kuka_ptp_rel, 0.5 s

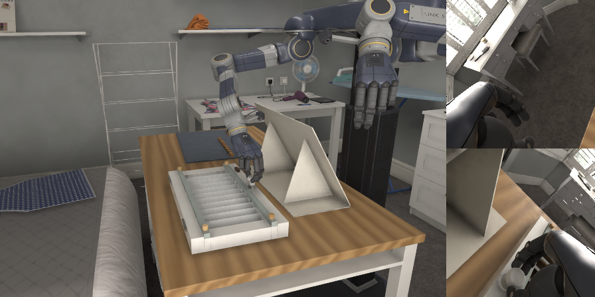R joints 22 76 -108 80 -76 39 137, 448 33 82, 0 0 -100, 1 100 0, 21, tips 15 28 124, 24 65 126, 6 64 125, -10 42 56, -22 42 51. L joints 85 97 -74 122 67 -94 80, 399 379 326, 0 0 -100, -70 -71 0, 21, tips 14 -29 124, 24 -65 126, 6 -65 125, -10 -40 66, -21 -39 60. Torso joints 639. Base. Camera 966 837 490, -44 -84 -31, -88 47 -2

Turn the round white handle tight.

R: PTP_REL {A1 -2.50, A2 -2.61, A3 5.07, A4 -7.07, A5 6.91, A6 11.28, A7 -19.31}
R: GRIP(26.5)
R: SET_thumb({thumb_x -3.6, thumb_y -19.2, thumb_z 5.1})
R: SET_index({index_x 1.5, index_y 12.2, index_z 2.6})
R: SET_middle({middle_x 0.2, middle_y 10.2, middle_z 2.8})
L: GRIP(21.6)
